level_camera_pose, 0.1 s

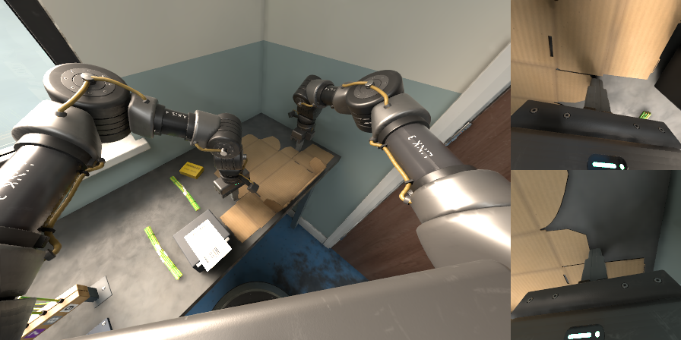R 202 539 597, -1 100 2, 69 -1 73, 0. L -76 540 333, -2 100 1, -76 -1 -65, 0. Base. Head -9 49. Camera 552, 0 76 65, 100 0 0
R550635399499600502569499573000 L481635333498600501424499435000 B500500500 E500500

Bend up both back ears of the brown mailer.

R550633399493600507569500572000 L482633334493600507425499434000
